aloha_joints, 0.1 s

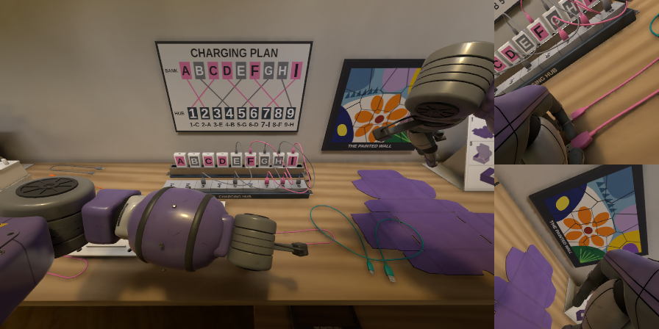R joints 156 61 -112 113 53 -99 48, 530 -386 251, -8 -60 -80, 96 -26 10, 14, tips 15 26 125, 15 67 125, 6 44 74, -10 40 66. L joints 111 21 -100 117 39 -92 104, 468 -15 2, -1 0 -100, -100 -7 1, 3, tips 17 -34 106, 18 -60 107, 6 -44 63, -10 -42 56. Torso joints 340. Base. Head 0 33. Camera 200 0 440, 84 0 -54, 0 -100 0
[1.945, 0.366, -1.739, 2.048, 0.677, -1.601, 1.818, 0.04, 0.017, -0.034, 0.106, 0.018, -0.060, 0.107, 0.006, -0.044, 0.063, -0.010, -0.042, 0.056, 2.730, 1.068, -1.961, 1.979, 0.924, -1.728, 0.846, 0.15, 0.015, 0.026, 0.125, 0.015, 0.067, 0.125, 0.006, 0.044, 0.074, -0.010, 0.040, 0.066, 0.340, 0.000, 0.000, 0.000, -0.001, 0.571]

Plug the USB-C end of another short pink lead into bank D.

[1.974, 0.435, -1.722, 2.108, 0.705, -1.602, 1.798, 0.00, 0.019, -0.043, 0.102, 0.020, -0.052, 0.103, 0.006, -0.045, 0.063, -0.010, -0.041, 0.057, 2.729, 1.067, -1.961, 1.980, 0.924, -1.728, 0.847, 0.15, 0.015, 0.026, 0.124, 0.015, 0.068, 0.125, 0.006, 0.044, 0.074, -0.010, 0.040, 0.066, 0.340, 0.000, 0.000, 0.000, -0.001, 0.571]
